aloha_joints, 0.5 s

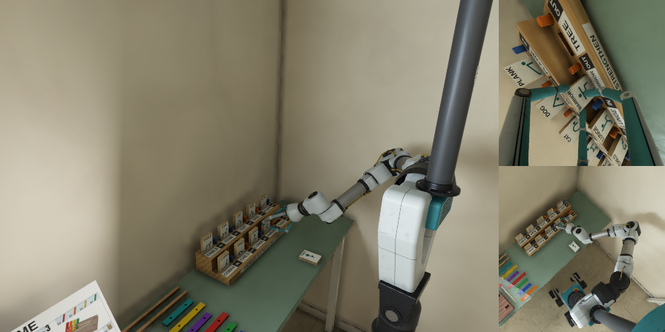R joints 72 60 -115 111 -5 -41 -20, 654 -227 76, 77 14 -63, -45 81 -37, 43, tips 0 -35 199, 11 6 195, -31 20 200. Torso joints 392. Base. Camera -147 762 847, 64 -68 -35, -73 -68 0
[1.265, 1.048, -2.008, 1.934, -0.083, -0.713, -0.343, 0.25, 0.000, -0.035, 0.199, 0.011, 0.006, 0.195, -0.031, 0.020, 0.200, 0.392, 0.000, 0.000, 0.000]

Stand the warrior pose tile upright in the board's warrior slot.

[1.375, 1.027, -2.068, 1.964, 0.152, -0.730, -0.477, 0.26, 0.000, -0.037, 0.199, 0.012, 0.007, 0.195, -0.032, 0.020, 0.200, 0.392, 0.000, 0.000, 0.000]
